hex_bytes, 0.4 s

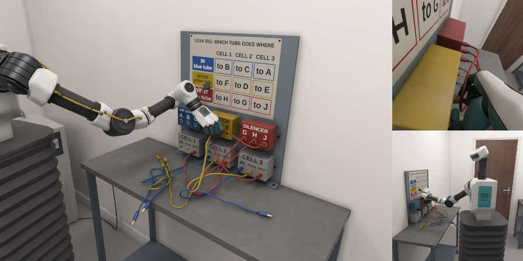R 84 454 1150, 24 94 25, 65 3 -76, 13, tips 18 27 108, 17 68 108, 6 43 73, -10 40 65, -21 39 57. Base. Camera 636, 0 36 93, 100 -1 0

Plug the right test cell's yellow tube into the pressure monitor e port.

7FA8057F8800800800E267FE8237FD7FE7E78048008008008008008008008008007FE8007FD
